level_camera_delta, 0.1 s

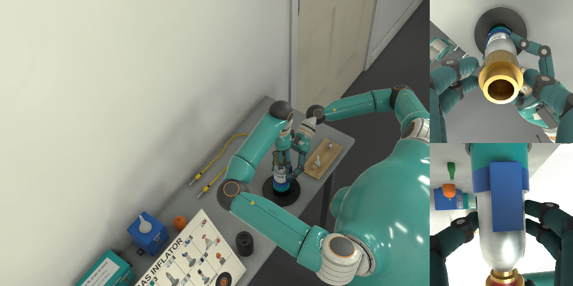R 73 1522 1000, -56 41 -72, 79 0 -62, 41, tips 0 -29 145, 12 29 146, -12 29 146. L 70 1426 996, 0 100 0, -11 0 99, 48, tips 0 33 145, 12 -32 146, -12 -32 147. Base. Camera 1637, -9 80 60, 99 11 0

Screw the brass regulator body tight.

R500500500500500500485t500530488i500473491m500472489 L499500499500448500501t500500500i500500500m500500500
